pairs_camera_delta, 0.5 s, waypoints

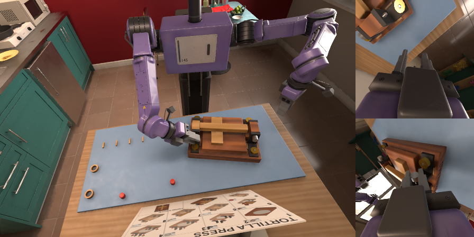R 69 85 714, 77 30 56, -63 43 64, 21. L 429 -38 697, 9 65 75, 76 -53 37, 38. Base. Camera 709, -9 -65 -76

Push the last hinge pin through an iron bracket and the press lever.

R: position x=+2 y=-9 z=+10 rotation rx=+0.2 ry=-0.3 rz=-0.1 grip=-21 | L: position x=+0 y=+0 z=+0 | base forward=+0 left=+0 turn_left=+0.0
